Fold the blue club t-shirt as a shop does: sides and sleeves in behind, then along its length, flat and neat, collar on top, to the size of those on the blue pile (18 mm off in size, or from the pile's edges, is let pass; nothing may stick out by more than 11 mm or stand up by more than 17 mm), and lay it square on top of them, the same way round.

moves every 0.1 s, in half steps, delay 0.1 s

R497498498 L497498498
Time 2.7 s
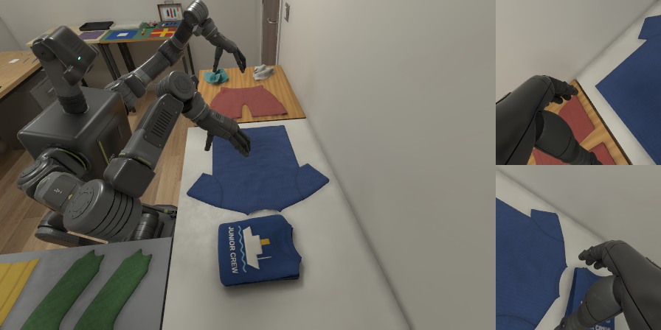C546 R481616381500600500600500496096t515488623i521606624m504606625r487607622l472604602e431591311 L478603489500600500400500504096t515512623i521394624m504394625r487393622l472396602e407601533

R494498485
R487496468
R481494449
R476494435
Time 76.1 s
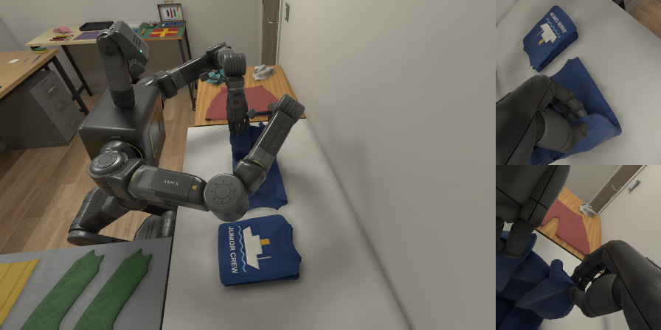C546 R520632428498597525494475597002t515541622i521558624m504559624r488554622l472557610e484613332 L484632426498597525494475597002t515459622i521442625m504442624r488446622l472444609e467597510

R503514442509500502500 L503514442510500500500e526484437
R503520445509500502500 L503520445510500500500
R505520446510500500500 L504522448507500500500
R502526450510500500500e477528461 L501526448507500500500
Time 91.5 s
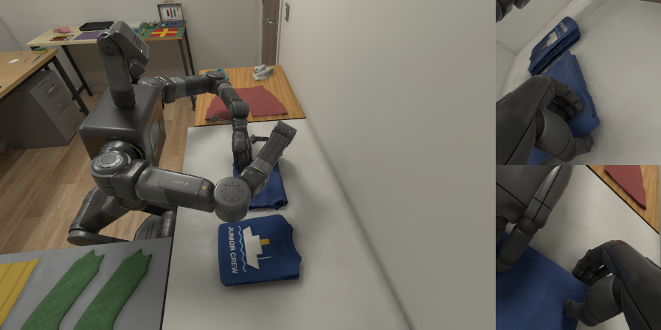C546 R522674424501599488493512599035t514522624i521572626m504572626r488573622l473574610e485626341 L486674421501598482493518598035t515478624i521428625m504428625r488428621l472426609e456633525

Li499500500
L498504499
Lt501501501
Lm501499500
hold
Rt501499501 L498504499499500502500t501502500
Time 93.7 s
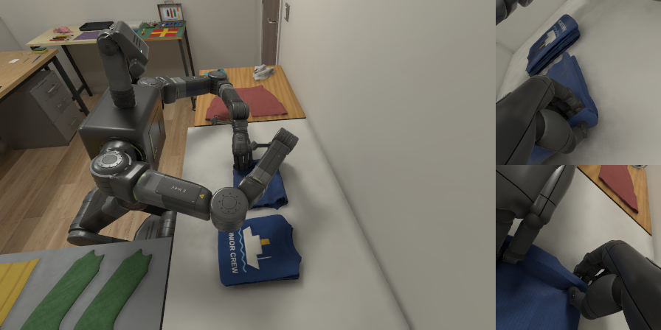C546 R522673421500600497493503600005t517540621i521560624m504561624r488558622l472560609e484629335 L486673418501599486493514599006t516459621i521439624m504438624r488439622l472438609e459633522

Rt500509497r500498500 Lt501490497r500502500l501501500
Rt500510497m501496500l500499500 L498500499
Rl500499500 Li499509497m500504499r500502500l500501500
Ri500491497m500496499r500499500l500498500 Lt501489496l500501500
Rt500511496i500490497m500495499r500498500
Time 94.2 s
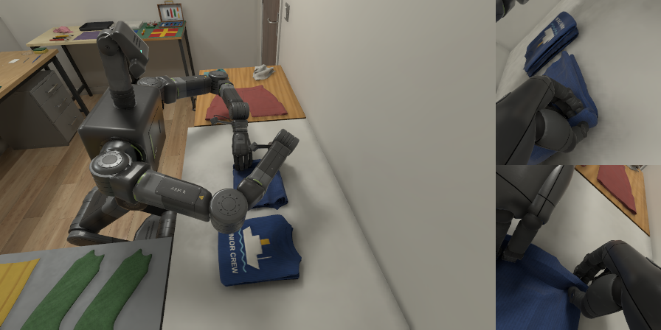C546 R522673421500600498493502600004t517540622i521560625m504560625r488557622l472558609e483629335 L486673418501599488493512599005t516459622i521439625m504438624r488441622l472440609e460632520

Lm500504499r500502499l500501500
Rt500512496i499490497l500499500
Ri499489497
Rr500498499l500499500
Rt500513495m500495498l500499500
Ri500488496l500498500
Rm500495498
Rt501514495
Rr500498500
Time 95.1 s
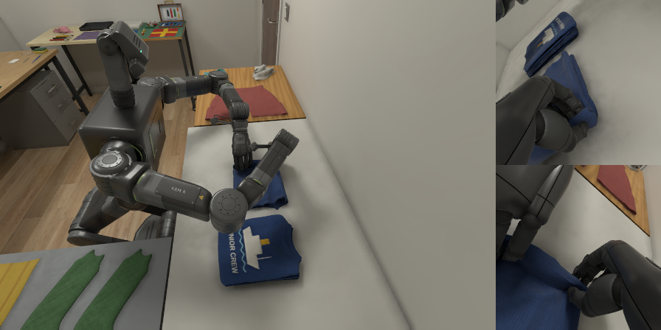C546 R522673421500600498493502600004t517540623i521559626m504558625r487554622l472555609e483629335 L486673418501599488493512599005t516459622i521439625m504439625r487442622l472441609e460632520

Rm500494498
hold
Ri499488496
Rt500515494
hold
Rl500499500
Ri499487496
hold
R497496498m501494498 L498496499
R497490498r500498500 L498490499
R498482496503500500500t501516494 L498482496503500500500e508482496
R500476497 L499478494506500499500
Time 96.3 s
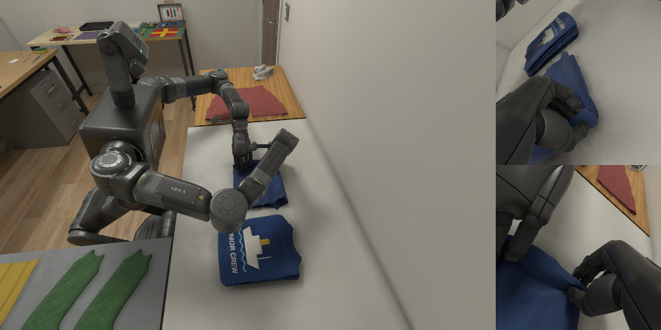C546 R522673421500600498493502600003t517540623i521558626m504557625r487553622l472554609e483629334 L486673418501599488493512599005t516459622i521439625m504439625r487442622l472441609e460632520

R499470494i500487495 L498472493506500499500t501489496
R499466494503500500500m500494497l500499500 L498468493507500500500
R499464492e500482493 L499464492
R500462490503500500500e500480490 L501464488507500500500i500510498r500502500l500501500
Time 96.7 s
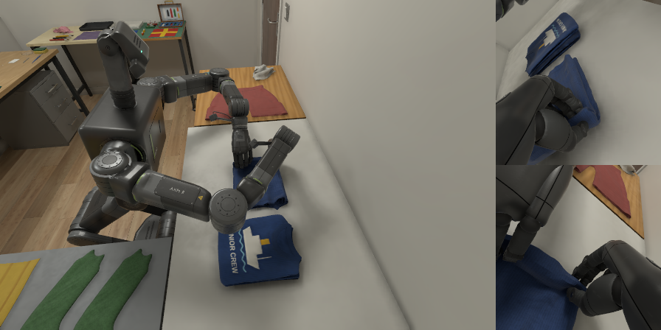C546 R522668420500600500493500600003t517539623i522558626m504557625r487552622l472553609e483627333 L486668417501600492493508599005t516459622i521439625m504439624r487442622l472441609e462627519

R500460487503500500500 L500464487507500500500
R500460487504500501500 L498462486507500500500t501488496i500510497m500504499
R500460487 L499462484507500500500t501487495i500510496r500502500l500501500
R501462486503500500500 L499464484507500500500m500505499
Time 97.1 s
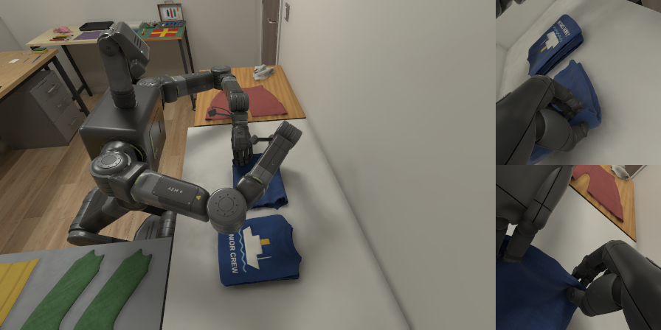C546 R522661418500600502493498600003t517539623i522558626m504557625r487552622l472553609e483624331 L487661415500600497493503600005t516459622i521439625m504439625r487442622l472441609e466623515

R499466484503500500500 L499466484507500500500i499511497
R499466484 L499468484507500500500r500502499
R498470486502500501500 L498472486507500500500t501486495l500501500
R498472489502500501500 L500474487i500511496m501505498r500503499
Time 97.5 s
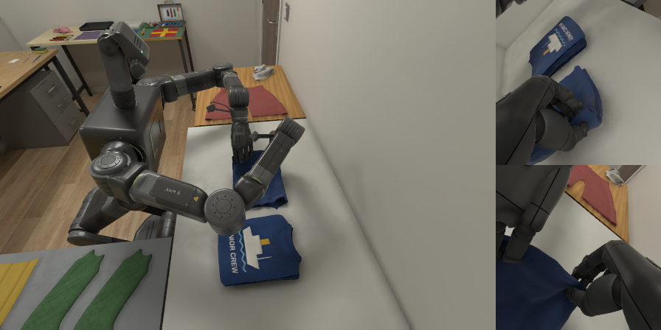C546 R522654416500600504493496600003t517539623i522558626m504557625r487552622l472553609e483622329 L487655413500600502493498600004t516459623i521440626m503440625r487443622l472442609e469618510

R500478490 L500478490504500501500t501485494l500501500
R500480493503500500500 L499482492i500512496l500501500
R499488494 L498490496503500500500
hold
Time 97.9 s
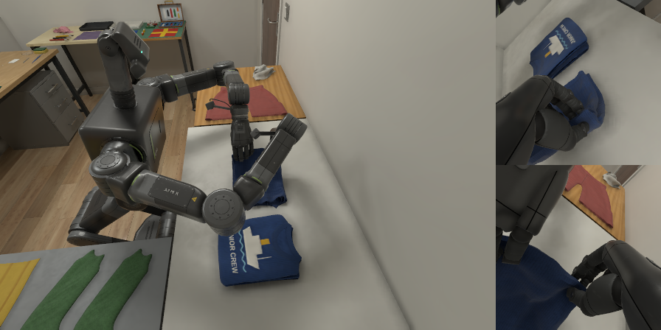C546 R523650414499600505493495600003t517539623i522558626m504557625r487552622l472553609e482620328 L487651410499600505493495600004t516460623i521440626m504441625r487444622l472443609e471614507

L498498499
hold
hold
R497498500 L497498500
hold
R496498502 L496498502
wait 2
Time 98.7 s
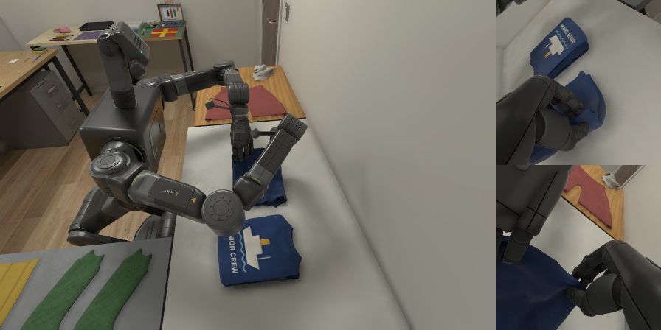C546 R522649413499600505493495600003t517539623i522558626m504557625r487552622l472553609e482620327 L487651410500600505493495600004t517460623i522440626m504441625r487444622l472444609e471614507

hold
R500492497 L497492498
R499486492 L498488493
R500480487503500500500 L498480489503500500500e506480485
R498478486 L499478484
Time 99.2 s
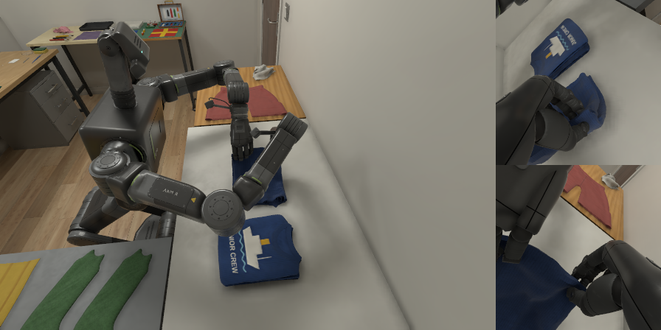C546 R522648413499600505493495600003t517539623i522558626m504557625r487552622l472553609e482620327 L487649410500600505493495600004t517460623i522440626m504441625r487444622l472444609e471614506

R499474484504500501500 L499474482504500501500
R500472480504500501500 L500472480504500501500
R502468477506500499500 L501468478504500501500
R501468476e491486481 L499466477506500499500
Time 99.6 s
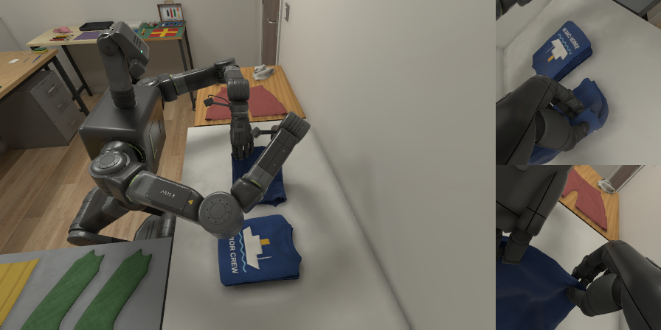C546 R523643409499600508493492599003t517539623i522558626m504557625r487552622l472553609e481619325 L487645406499600508493492599004t517460623i522440626m504441625r487444622l472444609e473609502

R499462474504500501500 L498464476
R499462474504500501500 L497462473506500499500
R500460473507500500500 L500460473m500505498
R500460473 L501458471506500499500
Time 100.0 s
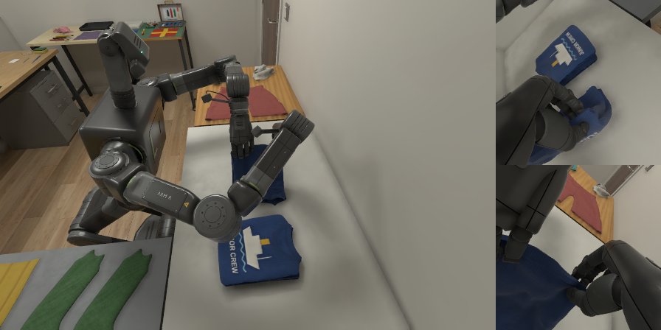C546 R523637404499599512493488599003t517539623i522558626m504557625r487552622l472553609e480616321 L487638401499599512493488599004t517460623i522440626m504441625r487444622l472444609e475604495

R501458471504500501500 L500456473504500501500
R500456473506500502500 L500456473507500500500
R500456473507500500500 L499456474e501464458
R501454476506500499500 L499454474506500499500
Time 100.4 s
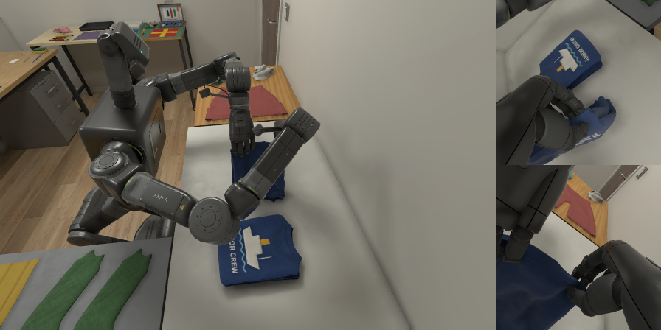C546 R524628398498599516493483598003t517539623i522558626m504557625r487552622l472553609e478614318 L488629395499599516493484598004t517460623i522440626m504441625r487444622l472444609e476597485

R499454477506500499500 L499456477506500499500
R500456480504500501500 L500456480506500499500
R500456483504500501500 L500454483504500501500
R501456486504500501500 L501454486504500501500
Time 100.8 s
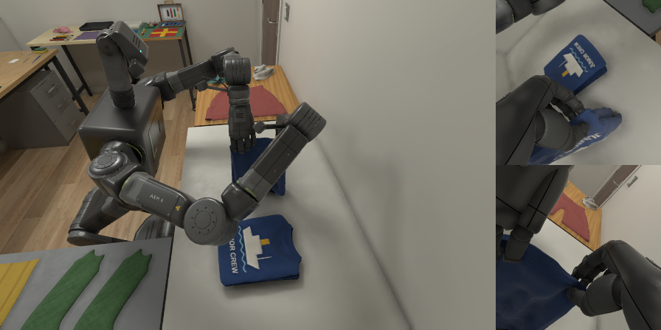C546 R524620394499598519493481598003t517539623i522558626m504557625r487552622l472553609e477612317 L489621391499598519493481598004t517460623i522440626m504441625r487444622l472444609e476592480

R498456489504500501500 L498456489504500501500
R499458492504500501500e499480502 L499458492506500499500
R498460493504500501500 L498460493506500499500
R499464494504500501500 L499464494m500505498
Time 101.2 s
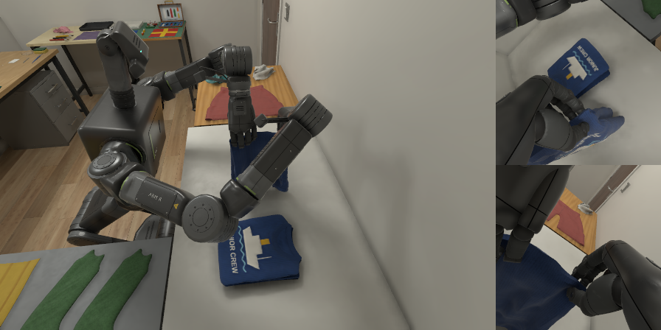C546 R524612391498597523493477597003t517539623i522558626m504557625r487552622l472553609e477609317 L489613389499597523493477597004t517460623i522440626m504441625r487444622l472444609e475587474

R500466497 L500468497503500500500
R498472499503500500500 L498470499503500500500
R497474500503500500500 L497474500
R497480500 L497480500503500500500e492484491
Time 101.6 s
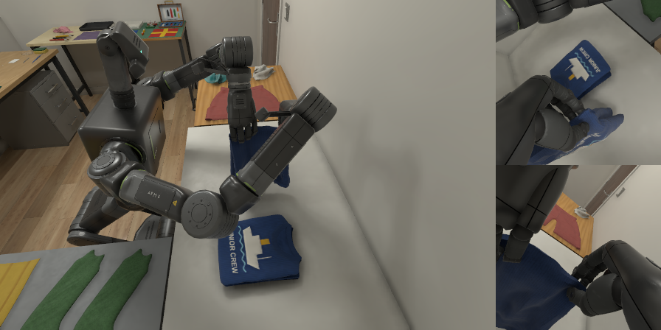C546 R524607391498597525493475597003t517539623i522558626m504557625r487552622l472553609e477606318 L489607388499597525493475597004t517460623i522440626m504441625r487444622l472444609e474583470

R498486503 L496488502
hold
hold
hold
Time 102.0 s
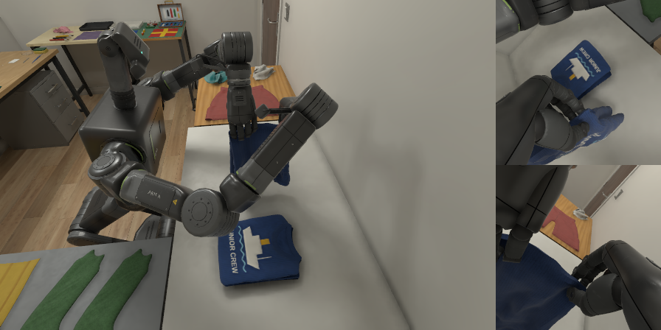C546 R524605391498597526493474596003t517539623i522558626m504557625r487552622l472553609e477605319 L489606388499597526494474596004t517460623i522440626m504441625r487444622l472444609e472581468

hold
hold
hold
hold
hold
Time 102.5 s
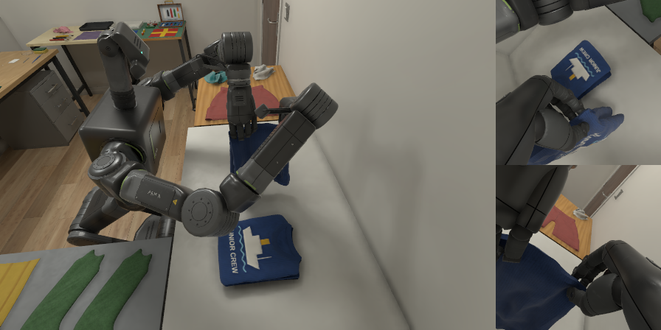C546 R524605391498597526493474596003t517539623i522558626m504557625r487552622l472553609e477605319 L489606388499597526494474596004t517460623i522440626m504441625r487444622l472444609e472581468

hold
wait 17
B500500495
B500500486
B501500473
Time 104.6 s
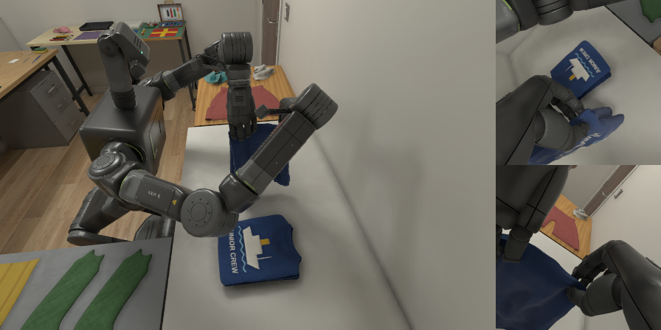C546 R524605389498597525494474596003t517539623i522558626m504557625r487552622l472553609e477605318 L489606387499597526494474596004t517460623i522440626m504441625r487444622l472444609e473581468

B501499461
B501499449
B501499440
B501499433
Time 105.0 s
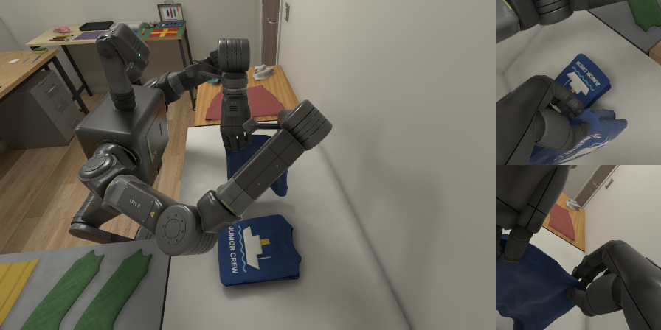C546 R521605372501597526506474596003t517539623i522558626m504557625r487552622l472553609e467605309 L485606374502597526506474596004t517460623i522440626m504441625r487444622l472444609e478581458

B502499427
Lt500484494 B502499422
B502499419
B501499420
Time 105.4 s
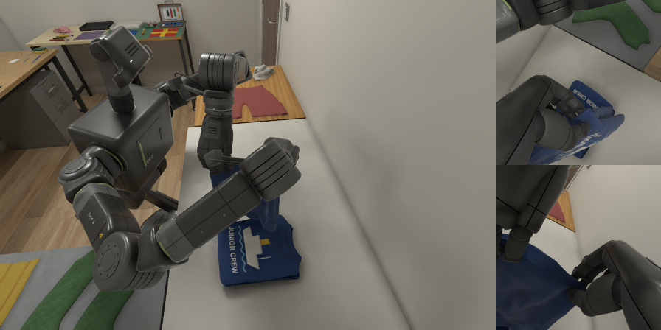C546 R510605344507597525527474593003t517539623i522558626m504557625r487552622l472553609e444605294 L476606354508597525527474593004t517460623i522440626m504441625r487444622l472444609e487581438

Lr501502500l500501500 B501499424
Lm501505498 B501499427
B502499434
B502499440
